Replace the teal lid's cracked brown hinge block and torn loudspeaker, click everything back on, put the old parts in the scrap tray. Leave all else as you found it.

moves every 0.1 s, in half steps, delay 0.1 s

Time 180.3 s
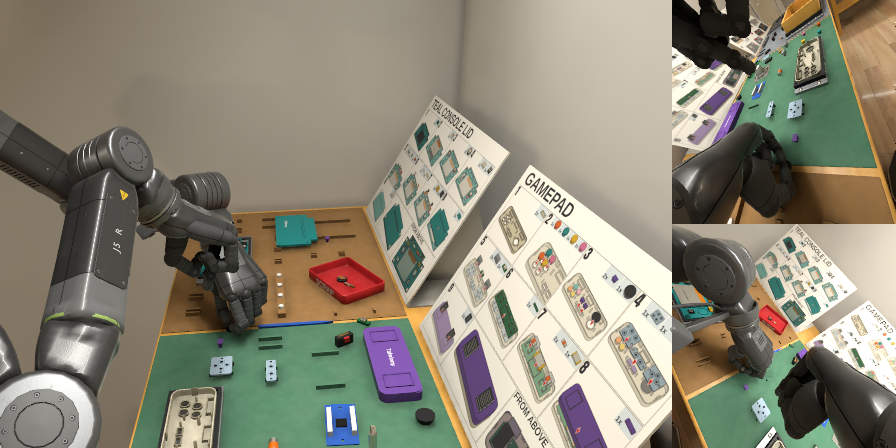C524 R452603429500600500583500556000t521544580i517547624m506543574r490540566l478538560e432594348 L455636449500600500440500580000t518465606i519443608m507457571r490460563l479461557e382604514

Lm500500497l500500498
Lm500500497r500500497l500500498
L499494502
L499486502i500505498m500500497r499500497l500499498
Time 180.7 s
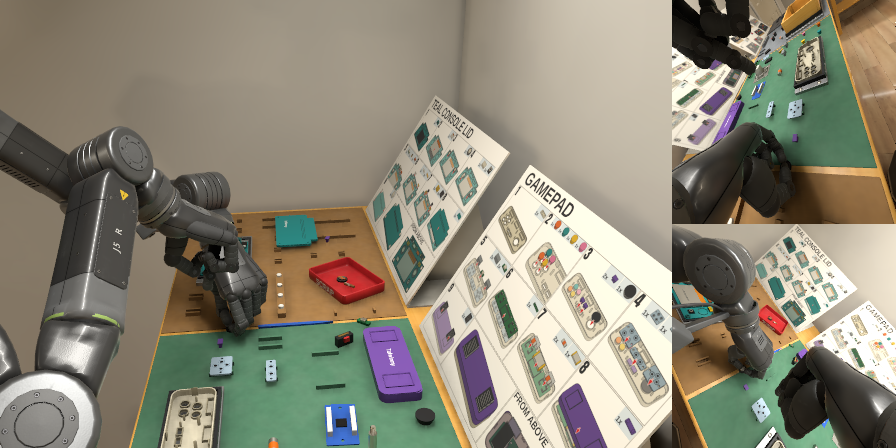C524 R452603429500600500583500556000t521544580i517547624m506543574r490540566l478538560e432594348 L455636449500600500440500580000t518465606i519443608m506457567r491460560l479460554e382604514

L497472505
L495462511500502500500m500500497r500499498l500499498
L492458533500504500500
L485462562500508500500
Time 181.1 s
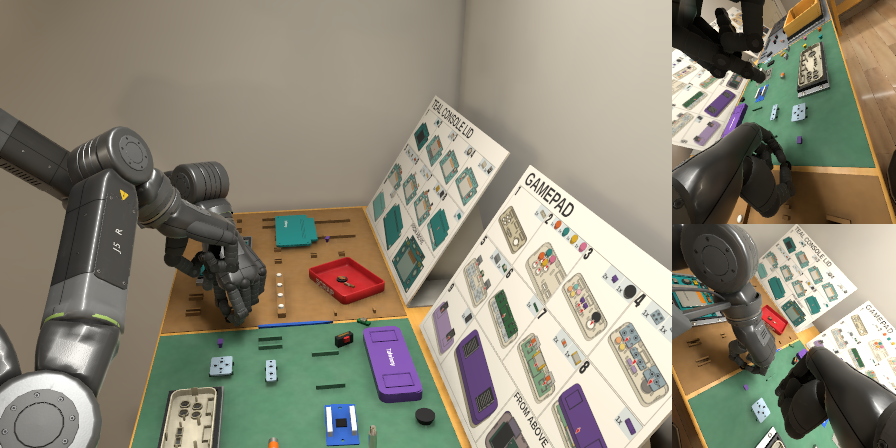C524 R452603429500600500583500556000t521544580i517547624m506543574r490540566l478538560e432594348 L455630451500600500441500581000t518465606i518443608m506457564r490460557l479459552e382603515

L479470589500510500500m500499499r499499499l500499499
L474478603500512500500
L474488608500512500500
L474496610499512502500m500499500r500498499
